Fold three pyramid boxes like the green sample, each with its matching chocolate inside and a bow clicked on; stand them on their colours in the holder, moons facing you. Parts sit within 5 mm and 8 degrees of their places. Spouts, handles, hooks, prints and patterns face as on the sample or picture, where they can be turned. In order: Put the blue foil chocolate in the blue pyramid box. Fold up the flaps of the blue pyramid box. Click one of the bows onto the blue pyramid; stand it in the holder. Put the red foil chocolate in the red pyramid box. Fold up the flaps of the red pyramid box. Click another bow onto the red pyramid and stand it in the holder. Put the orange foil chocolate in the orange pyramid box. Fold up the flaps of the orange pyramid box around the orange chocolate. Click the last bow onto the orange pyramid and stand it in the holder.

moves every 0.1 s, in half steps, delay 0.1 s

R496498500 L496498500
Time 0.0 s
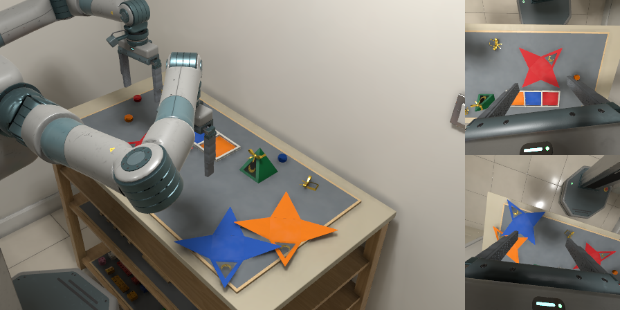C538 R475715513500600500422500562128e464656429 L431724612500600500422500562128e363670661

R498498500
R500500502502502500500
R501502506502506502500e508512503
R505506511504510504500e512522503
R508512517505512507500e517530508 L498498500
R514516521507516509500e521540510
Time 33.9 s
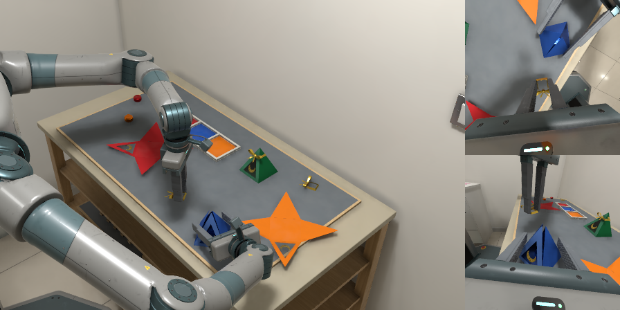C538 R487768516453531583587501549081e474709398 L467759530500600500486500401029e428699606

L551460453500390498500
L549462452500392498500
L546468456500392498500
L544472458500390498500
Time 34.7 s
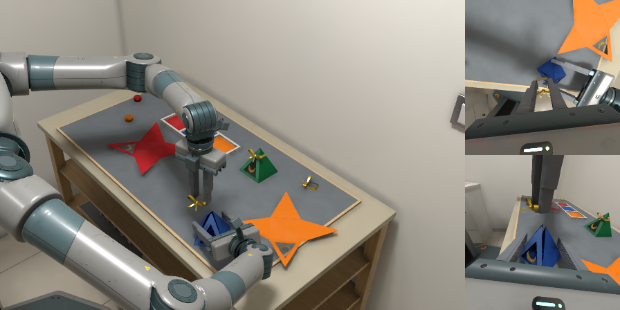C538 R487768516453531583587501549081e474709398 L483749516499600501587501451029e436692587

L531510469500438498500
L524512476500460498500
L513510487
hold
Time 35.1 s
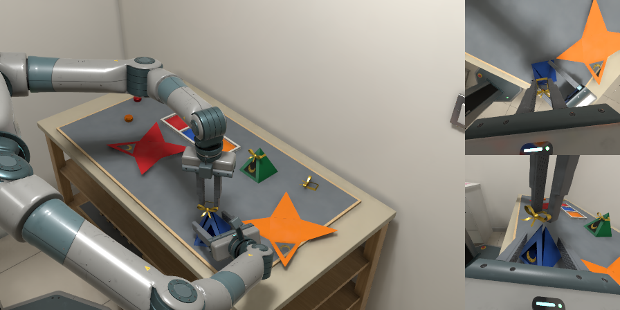C538 R487768516453531583587501549081e474709398 L488751511500600501598501483029e438691580

hold
hold
L498498500
hold
hold
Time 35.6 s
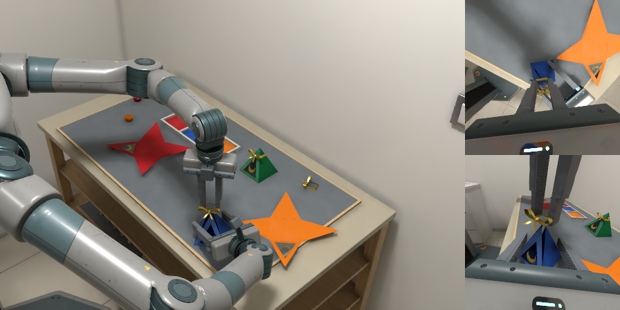C538 R487768516453531583587501549081e474709398 L489751511500600501599500485029e439691579

L498502504
L497508506
L499516506
L499524506
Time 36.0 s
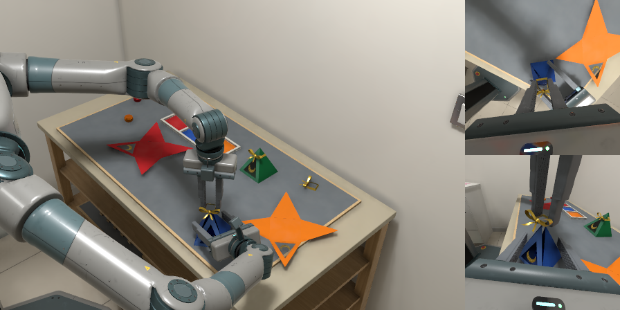C538 R487768516453531583587501549081e474709398 L489752511500600501599500485029e439692579

L500530504
L498534504
L500532502498500500500
L500526502
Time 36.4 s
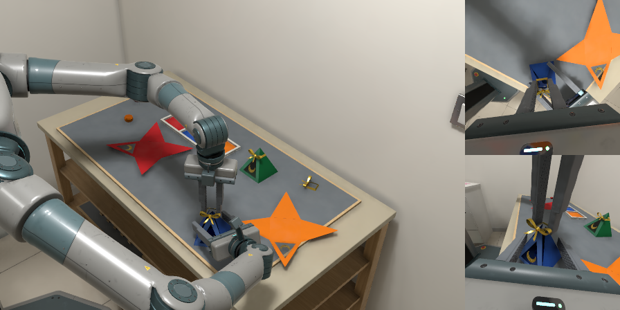C538 R487768516453531583587501549081e474709398 L489757511500600501599500485029e438694579

L502520502
R498498500500500498513 L500516502
L500514502
R498498498500500500514 L498512502
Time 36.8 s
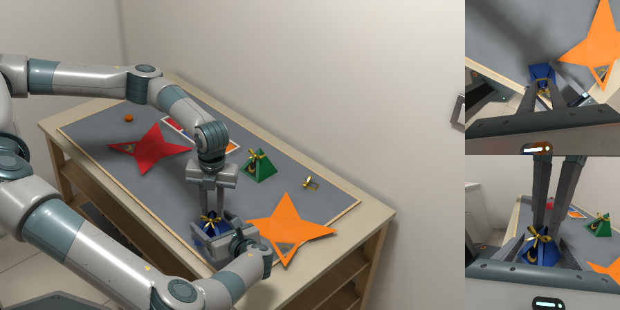C538 R487768516454531583587500549094e474709398 L490761512500600500599500485029e438697579

R503494488500500500500 L498512502
R512488475500500500508 L498510502
R522480456 L498510500
R532474441 L498514500
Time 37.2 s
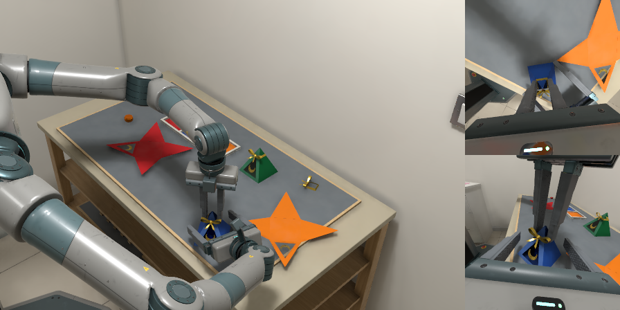C538 R488767514454531583587500549116e474708397 L490762512500600500599500485029e438698579

R539470427498500498500 L498516500
R544466420492500497500 L496518502
R546462418485500493500e493452469
R546458416479500488500e493440467
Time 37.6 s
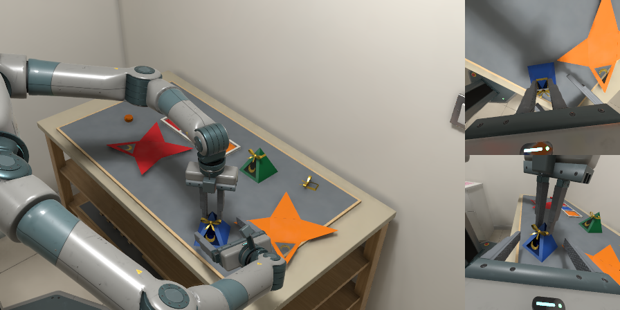C538 R495763503454534582587500549116e472705393 L490763512500600500599500485029e438698579

R539460427477500488500
R532468441481500488500
R520480464487500493500
L498516502
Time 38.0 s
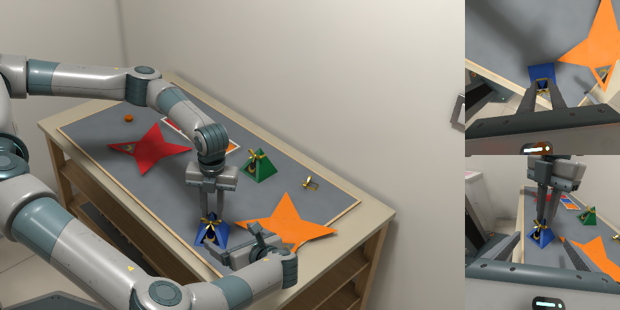C538 R501757491457545578587500549116e470696387 L490763512500600500599500485029e438698579

hold
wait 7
L496512502
L496508502
R500498500 L498500502
